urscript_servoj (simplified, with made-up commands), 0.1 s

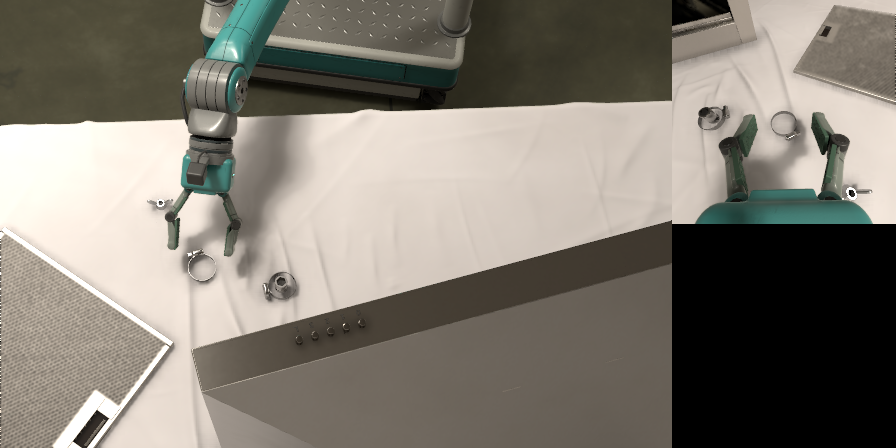R joints 11 23 83 14 -49 164, 1089 -114 48, 85 1 -53, 2 -100 0, 70. Camera 1630 107 1597, -36 -2 -93, -13 99 3
servoj([0.1960, 0.3969, 1.4494, 0.2389, -0.8570, 2.8707])
rq_move(69)

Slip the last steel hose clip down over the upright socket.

servoj([0.1988, 0.4155, 1.3918, 0.2694, -0.8253, 2.8324])
